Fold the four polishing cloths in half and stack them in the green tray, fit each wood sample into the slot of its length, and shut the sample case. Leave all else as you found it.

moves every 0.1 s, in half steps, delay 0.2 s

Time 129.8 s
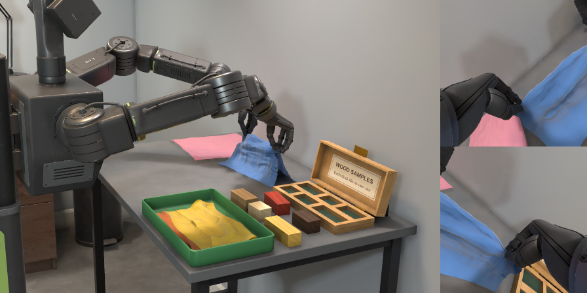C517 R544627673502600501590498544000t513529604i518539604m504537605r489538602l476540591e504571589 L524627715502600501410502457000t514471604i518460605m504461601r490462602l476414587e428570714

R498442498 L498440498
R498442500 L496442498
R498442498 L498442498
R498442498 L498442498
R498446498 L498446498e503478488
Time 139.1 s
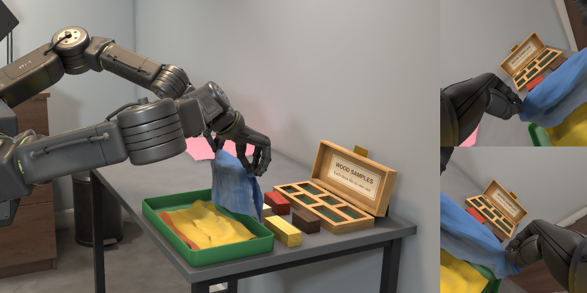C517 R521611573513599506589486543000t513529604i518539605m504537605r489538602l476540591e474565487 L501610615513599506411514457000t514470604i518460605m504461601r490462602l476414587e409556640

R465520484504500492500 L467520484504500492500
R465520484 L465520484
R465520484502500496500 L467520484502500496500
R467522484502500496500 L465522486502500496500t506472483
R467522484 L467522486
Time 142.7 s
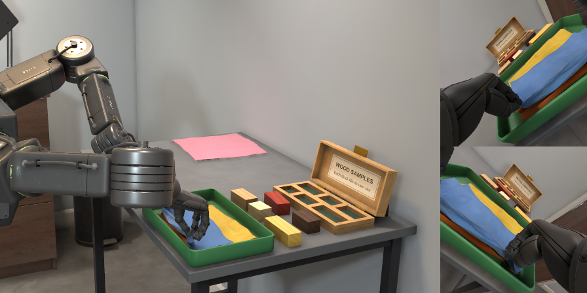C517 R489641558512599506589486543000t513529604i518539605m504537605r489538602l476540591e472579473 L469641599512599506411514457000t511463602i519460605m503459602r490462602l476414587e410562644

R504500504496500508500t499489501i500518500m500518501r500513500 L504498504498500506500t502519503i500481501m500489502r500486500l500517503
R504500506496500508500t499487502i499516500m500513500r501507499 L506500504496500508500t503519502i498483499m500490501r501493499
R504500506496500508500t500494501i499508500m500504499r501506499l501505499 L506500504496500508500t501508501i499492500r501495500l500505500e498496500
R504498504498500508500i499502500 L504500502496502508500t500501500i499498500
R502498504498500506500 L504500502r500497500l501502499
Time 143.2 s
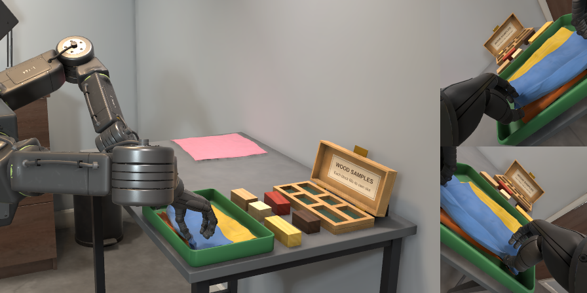C517 R490641558509600504590491543026t512520604i518559605m503558605r489555602l476558593e473578473 L470641600509600504411510456026t513481605i518441605m503444605r489444602l476436593e410562644

R500498502498500504500r500501500 L502500502498500504500i500501500
L500500502498500504500
hold
hold
hold
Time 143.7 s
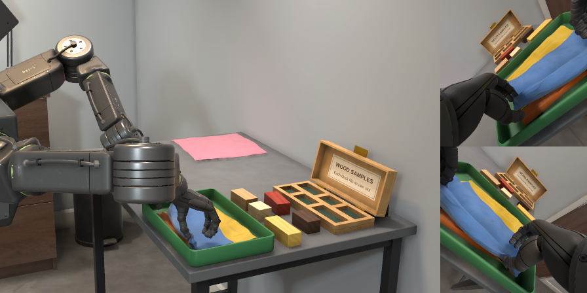C517 R491641559505600502590494543027t513519604i517559605m503559605r490559602l477561592e473578474 L471641600505600502410506457026t513480605i517441605m503442605r490441602l477439592e410562644

hold
R498494500 L498494500
R498490500500500502500 L496490500
R498480500 L496480500500500502500
R498474500498500504500 L496472500
R498464500498500504500 L496464502498500504500
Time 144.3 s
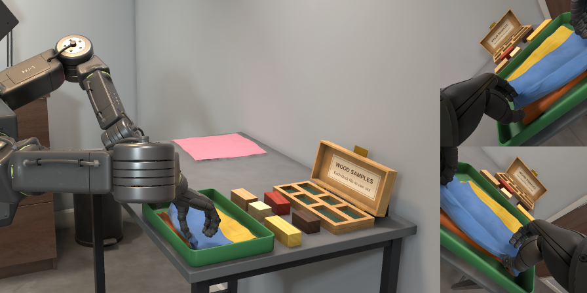C517 R491641559505600502590495543027t513519604i517559605m503559605r490559602l477561592e473578474 L471641600504600502410505457026t513480605i517441605m503441605r490441602l477439592e410562644

R498458500498500506500e494474502 L496458502498500504500
R498456502498500506500 L496458502498500504500
R496460502 L496460500498500504500
R496468502498500504500 L496468500498500504500
R496476500 L498476500
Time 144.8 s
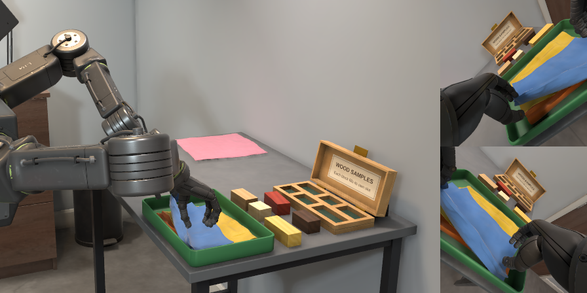C517 R491634559501600501590498543027t513519604i517559605m503559605r490559602l477561592e472574473 L471634600502600501410502457026t513480605i517441605m503441605r490441602l477439592e407558645

R498486500498500502500
L498492502
hold
hold
hold
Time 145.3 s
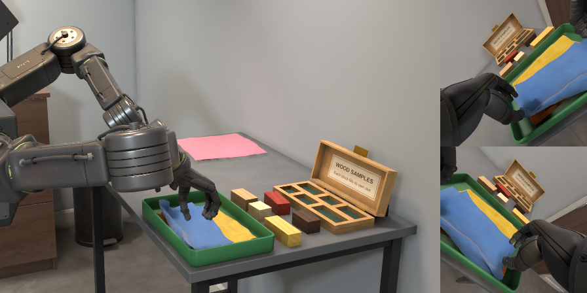C517 R491630559500600500590500543027t513519604i517559605m503559605r490559602l477561592e471572473 L471630600500600500410500457026t513480605i517441605m503441605r490441602l477439592e406556645

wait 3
R500498508t500496500i500504500m500505500r500504500l500505500 L500498506t500504500i500496500m500495500r500496500l500496500e498496500
R503498516t500490500i500510500m500510500r500510500l500509500 L503500516t500510500i500491500m500490500r500490500l500491500e494498506
R506498532t500485500i500515500m500515500r500512500l500514500 L508500530t500515500i500486500m500485500r500488500l500488500e489500511
R512500545t500482500i500517500m500517500r500515501l500515498 L512500547t500518500i500483500m500483500r500485500l500486499
R517500561t500482500i500518500m500518500r500517500l500514496 L517500561t500518499i500482500m500482500r500482500l500486497
R520500571t500484499i500515499m500516500r500516500l501510495 L522500573t500517498i500484499m501484500r500484500l500488495
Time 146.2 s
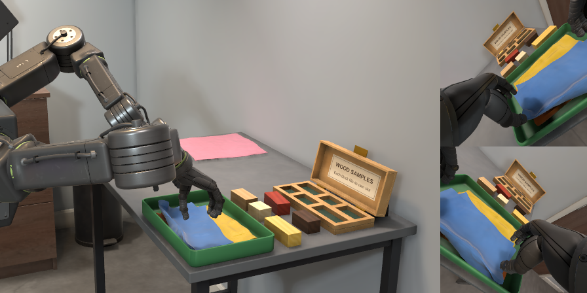C517 R491630560500600500590500543044t513511605i517568605m503568605r490568602l476570592e472571475 L471630602500600500410500457043t513488605i517433605m503432605r490433602l477431592e405556646

R522500579 L524500579m501489500l500491496
R524500581502502498500t500495499i500504499r500507499l500506497 L526500583t500506499r500493499
R524500581 L526500583500502498500m500498500l499495497
R524498581 L526500583e479514525
R524498581r500501500 L526500583
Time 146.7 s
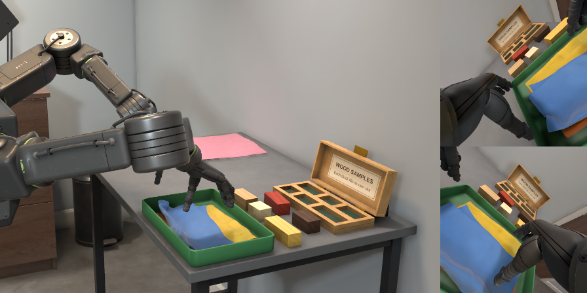C517 R496631575500600500590500543081t513490603i518589604m503589605r490588602l477585587e476570489 L476631617500600500410500457080t513511603i517411604m504411605r490411602l477415587e401558652

R524500581 L526500583
R524500581 L526500583
R524500583500502498500 L526500583
R524500581 L526500583
R524500581 L526500583502502500500
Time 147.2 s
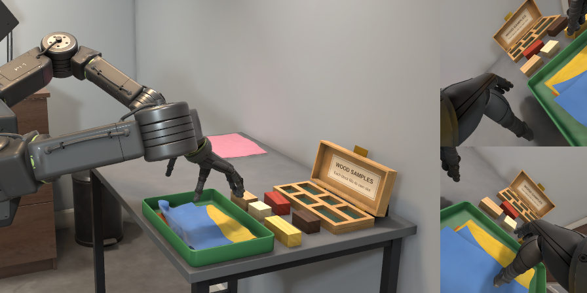C517 R501631591500600500591500542081t513490603i518589604m503589605r490590602l477588586e479570504 L482631633501600500409500458080t513511603i517411604m504410605r490410602l477415587e397561656

R526500581 L526500583e499520510
R526500581 L526500583e502522508
R524500581502500498500 L526500583e504522506
R524500579 L526500583e508526504
R524498579502502498500 L526500583500500498500e510528503
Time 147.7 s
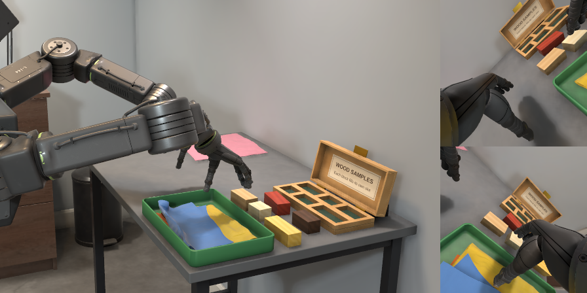C517 R507631606500600499591500542081t513490603i518589604m503589605r490590602l477588586e478572520 L487631649500600500409500458080t513511603i517411604m504410605r490410602l477415587e395565659

R524500579 L526500581e512530501
R524498573 L524500573500502498500
R521500563 L521500565
R516498549 L517498551
R510500535 L512498537
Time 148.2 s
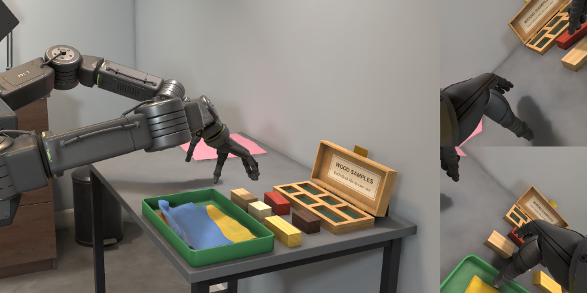C517 R512631622500600500591500541081t513490603i518589604m503589605r490590602l477588586e474576536 L493632664500600500409500459080t513511603i517411604m504410605r490410602l477415587e397570660

R507498520 L507498520502500498500
R504498508
hold
hold
hold
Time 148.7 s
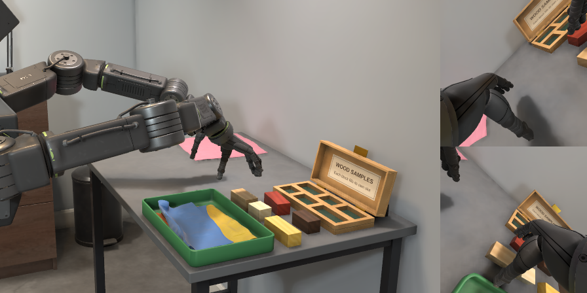C517 R514632628501600500591499541081t513490603i518589604m503589605r490590602l477588586e471578545 L495632671501600500409501459080t513511603i517411604m504410605r490410602l477415587e398573660

hold
hold
R500498496 L498498496
R500498494 L500496494
hold
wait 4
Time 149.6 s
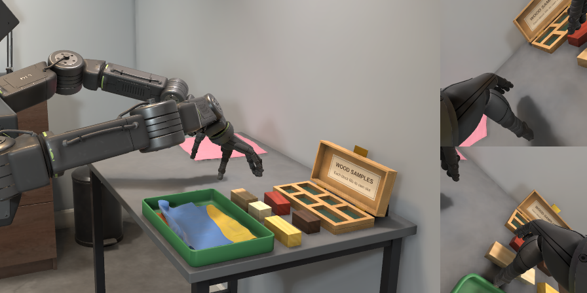C517 R514632627501600500591499541081t513490603i518589604m503589605r490590602l477588586e471578545 L495632670501600500409501459080t513511603i517411604m504410605r490410602l477415587e399573660

B502504500
B506512500
B511521500
B515530500
B519538500
L496500502 B522545499
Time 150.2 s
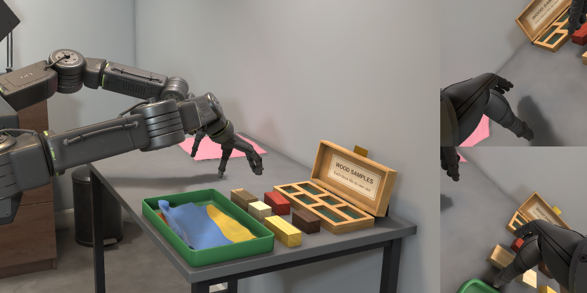C517 R514631630501600501591499541081t513490603i518589604m503589605r490590602l477588586e471578549 L495631673501600501409501459080t513511603i517411604m504410605r490410602l477415587e399573664

B525550499
B528555500
B530560500
B532563500
B532565499
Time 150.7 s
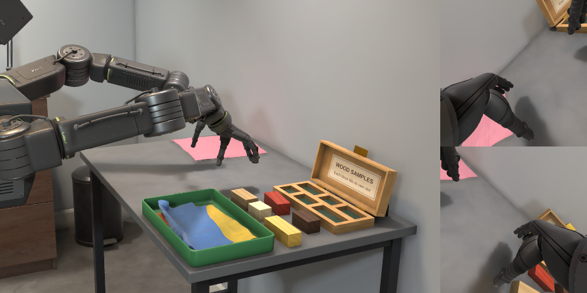C517 R513631658501600500591499541081t513490603i518589604m503589605r490590602l477588586e470578576 L494631701501600501409501459080t513511603i517411604m504410605r490410602l477415587e398573691

B532565500
B532564500
B531562500
B530559499
B527554499
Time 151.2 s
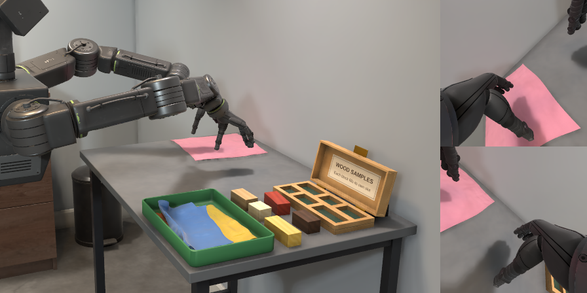C517 R511631696501600500591499541081t513490603i518589604m503589605r490590602l477588586e468578613 L492632738501600500409501460080t513511603i517411604m504410605r490410602l477415587e396573728

B525549500
B521542500
B517535500
B513527500
B509519500
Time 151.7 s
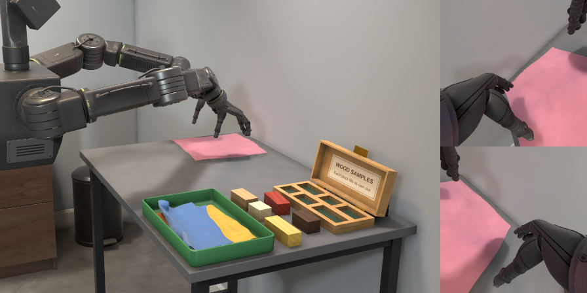C517 R511632726501600500591499540081t513490603i518589604m503589605r490590602l477588586e467578643 L492632769501600500408501460080t513511603i517411604m504410605r490410602l477415587e395573758

B505510500
hold
hold
hold
hold
